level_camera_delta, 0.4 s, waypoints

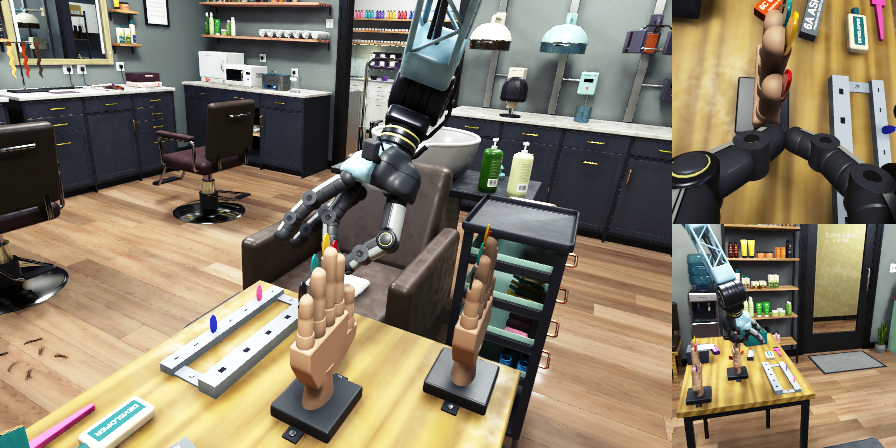R 28 283 587, -38 81 -44, -85 -12 51, 0, tips 0 -10 175, 30 94 176, 0 9 177, -30 98 176. Base. Camera 493, 2 37 93, 100 -5 0

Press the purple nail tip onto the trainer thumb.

R504506498500500500501t500519490i500500500m500469483r500500500 B500500500
